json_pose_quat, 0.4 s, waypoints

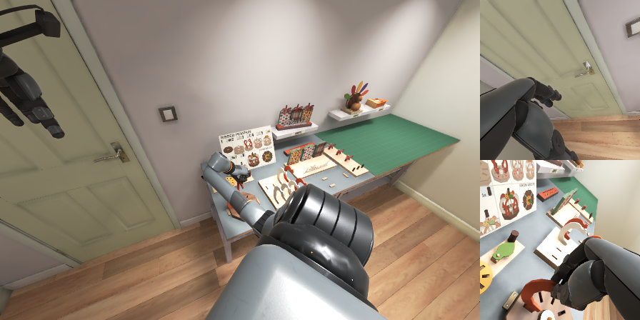R 443 -543 167, -2 -2 -100, -47 -88 3, 0, tips 16 38 123, 24 55 124, 6 54 125, -13 42 57. L 588 -79 661, 0 0 -100, -100 0 0, 96, tips 17 13 122, 29 -106 123, 6 -107 125, -18 -107 121. Camera 100 -69 814, 44 -62 -65, -81 -59 0
{"right": {"position": [0.443, -0.543, 0.167], "rotation": [0.014, 0.969, -0.245, -0.008], "gripper": 0.000, "thumb": [0.016, 0.038, 0.123], "index": [0.024, 0.055, 0.124], "middle": [0.006, 0.054, 0.125], "ring": [-0.013, 0.042, 0.057]}, "left": {"position": [0.588, -0.079, 0.661], "rotation": [0.000, -0.707, 0.707, 0.000], "gripper": 0.096, "thumb": [0.017, 0.013, 0.122], "index": [0.029, -0.106, 0.123], "middle": [0.006, -0.107, 0.125], "ring": [-0.018, -0.107, 0.121]}}

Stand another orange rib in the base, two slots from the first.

{"right": {"position": [0.443, -0.542, 0.157], "rotation": [0.015, 0.969, -0.245, -0.008], "thumb": [0.022, 0.076, 0.102], "index": [0.022, 0.036, 0.114], "middle": [0.006, 0.033, 0.112], "ring": [-0.013, 0.041, 0.057]}}
